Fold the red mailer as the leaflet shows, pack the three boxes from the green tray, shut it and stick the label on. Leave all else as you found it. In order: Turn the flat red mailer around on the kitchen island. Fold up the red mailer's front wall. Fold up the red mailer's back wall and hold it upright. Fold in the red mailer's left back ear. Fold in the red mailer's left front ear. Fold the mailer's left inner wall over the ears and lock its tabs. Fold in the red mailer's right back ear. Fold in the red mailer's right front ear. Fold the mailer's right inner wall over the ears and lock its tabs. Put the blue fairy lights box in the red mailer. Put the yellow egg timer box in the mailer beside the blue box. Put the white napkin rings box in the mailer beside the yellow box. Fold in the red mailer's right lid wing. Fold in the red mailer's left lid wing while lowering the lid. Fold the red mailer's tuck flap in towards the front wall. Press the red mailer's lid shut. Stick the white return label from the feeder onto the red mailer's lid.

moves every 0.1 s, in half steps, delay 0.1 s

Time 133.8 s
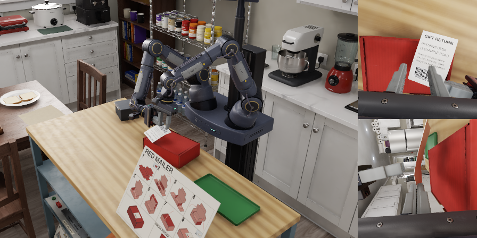C529 R492739666570509429493600506000e471664739 L487732649492599492424499565036e558640678

hold
R503498503 L503498500
hold
R501506496 L503508500
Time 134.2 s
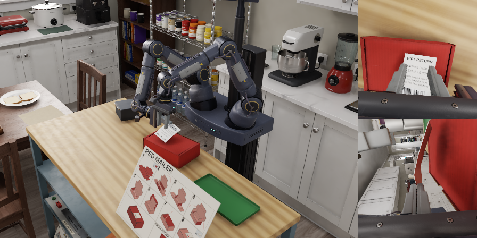C529 R497739669575509435493600506000e471664738 L486732649494599492424501564036e558641678

R500516487500498500500 L503526500
R501526483 L503540500
R501532486500498500500 L503542500
R502534494 L504540501
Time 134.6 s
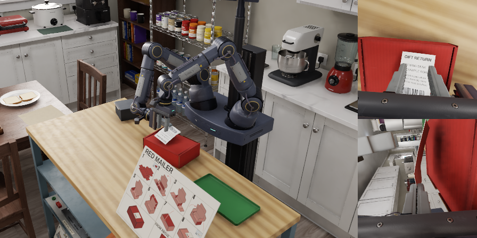C529 R496743666576509436493600506000e469669735 L486738649494599492424501564036e555642677

R504534501 L504542501
R506528505 L503546500
L503552500
L503548500
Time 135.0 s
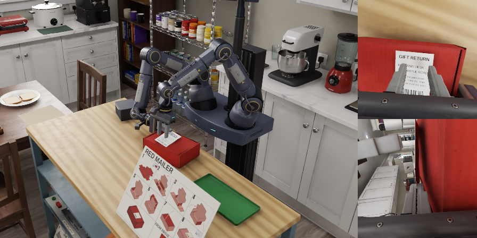C529 R497749666576509436493600506000e467673733 L487747649494599491423501564036e551645676

L502532501
L502518501
hold
L503508500500498500500
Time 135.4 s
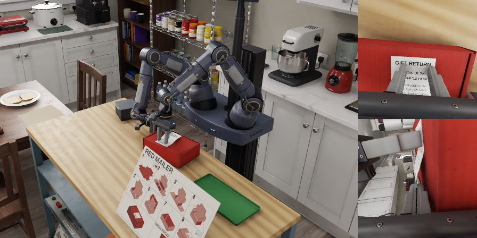C529 R497749666576509436493600506000e468673733 L487752649493599492424500565036e549647676

hold
hold
R503496500500500500513
hold
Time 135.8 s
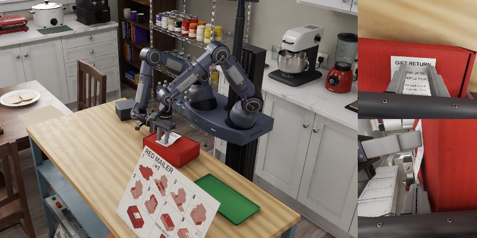C529 R497750666576509436493600506000e468673733 L487752649493599492423500564036e549647676

R502494501
R502492501 L503508500500500500500
R500494500500500500500
R503496503
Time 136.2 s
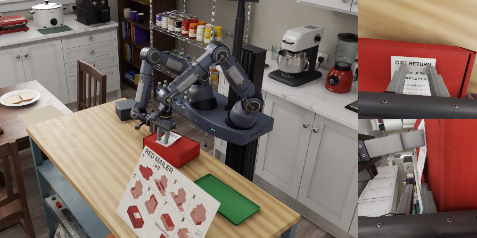C529 R497748666576509436493600506013e468672733 L487752649493599492423500564036e549647676

R510496510
R518498520
R523498526
R520496526
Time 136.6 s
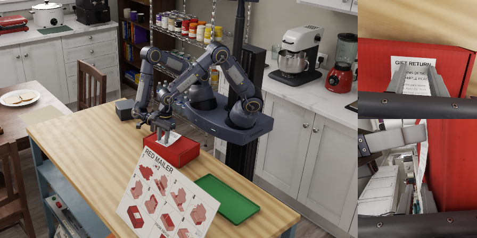C529 R499748669576509436493600506013e468671735 L487752649493599492423500564036e549647676

R500484528
R479472532
R468466536 L503510500
R471468533 L504508501
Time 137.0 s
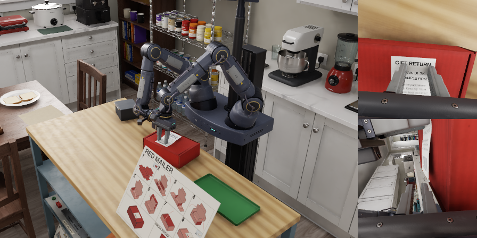C529 R498744675576509436493600506013e469666740 L487752649493599492423500564036e549647676

R481478520 L506498505
L511486512
R502498501 L529486531
L540494546
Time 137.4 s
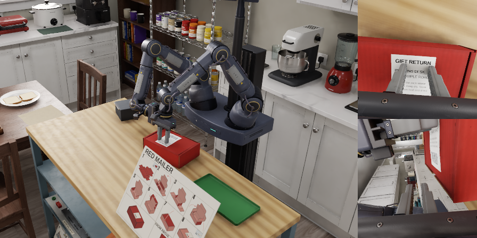C529 R494741678576509436493600506013e469664742 L487752650494599492423500564036e550646676

L532512537
L513522516
L504518501
hold
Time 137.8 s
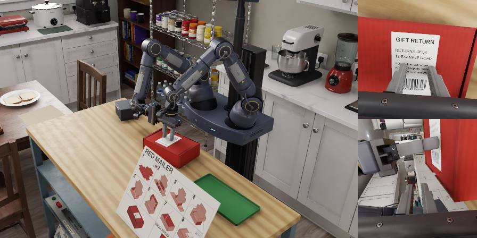C529 R494741679576509436493600506013e469664742 L493753656493599492423500564036e553643680

L503498503
L510486510
L526486532
L542494547
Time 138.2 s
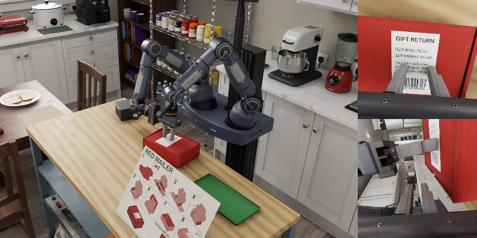C529 R494741678576509436493600506013e469664742 L494751657494599492423500564036e556641681

L532512537
L514522514
L502518501
L501508498
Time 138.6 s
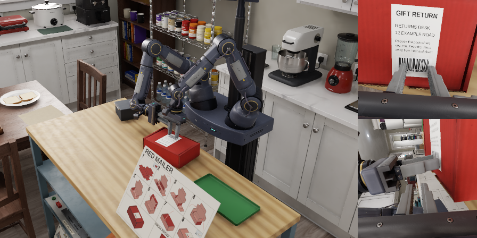C529 R494741679576509436493600506013e469664742 L499753663493599492423500564036e557640683

L501496498
R499496502 L507480495
R488486511 L531454481
R478476524 L562436465
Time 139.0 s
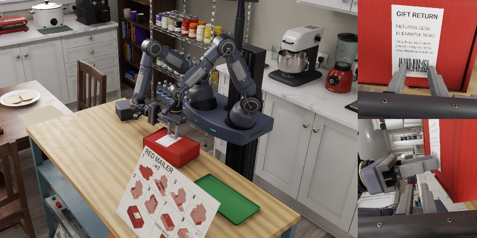C529 R493741679576509436494600506013e469664743 L500751663494599492423500564036e561638682

R470472530 L578430455
R469470529 L580430452
R467470527 L579430451
R471472526 L572436456
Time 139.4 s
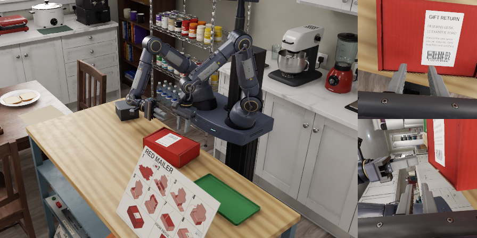C529 R487735684576509436493600506013e470660748 L515736653493599492423500564036e582632678

R480482518 L547458471
L519484490
L504498498
hold
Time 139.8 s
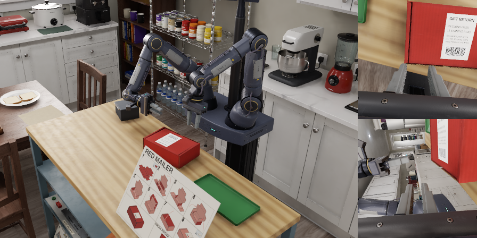C529 R483732687576509436493600506013e470659750 L523730649493599492423500564036e590631676

hold
hold
hold
hold
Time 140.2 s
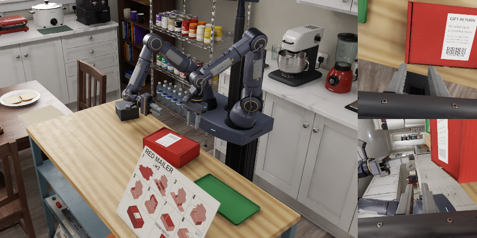C529 R483732687576509436493600506013e470659750 L523730648493599492423500564036e590631676

hold
hold
hold
hold
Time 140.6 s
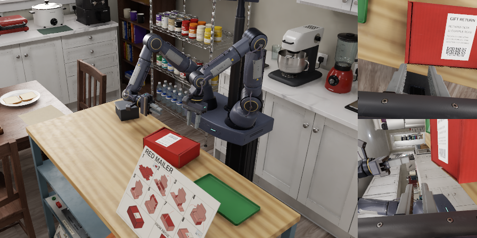C529 R483732687576509436493600506013e470659750 L523730648493599492423500564036e590631676

done
